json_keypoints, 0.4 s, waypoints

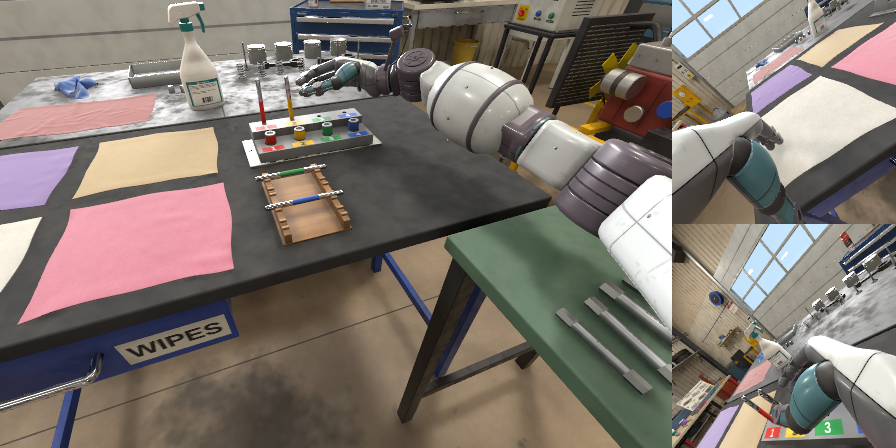R 1014 -188 989, -4 97 -25, 100 4 -1, 29, tips 21 33 153, 30 82 154, 5 83 155. L 598 579 891, 0 0 -100, -100 0 0, 119, tips 21 13 152, 30 -130 154, 6 -130 154. Base. Head -17 41. Camera 259 -25 1233, 72 -22 -66, -30 -96 0
{"right": {"points": [1019.1, -304.4, 1018.5, 989.2, -189.3, 989.3, 1038.4, -187.1, 988.8], "thumb": [21.4, 32.9, 153.1], "index": [30.0, 82.3, 154.5], "middle": [5.3, 82.8, 154.5]}, "left": {"points": [598.0, 579.2, 1011.1, 528.5, 579.1, 891.1, 667.5, 579.1, 891.1], "thumb": [21.4, 13.5, 151.9], "index": [29.9, -129.6, 153.6], "middle": [5.7, -130.1, 154.5]}, "base": [0.0, 0.0, 0.000], "head": [-0.301, 0.719]}

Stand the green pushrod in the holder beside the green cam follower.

{"right": {"points": [972.9, -296.9, 1060.5, 943.0, -192.6, 1003.8, 992.3, -190.3, 1003.5], "thumb": [21.0, 32.7, 153.1], "index": [30.0, 82.4, 154.5]}, "left": {"points": [597.8, 579.1, 1011.3, 528.3, 579.1, 891.3, 667.3, 579.1, 891.3]}}
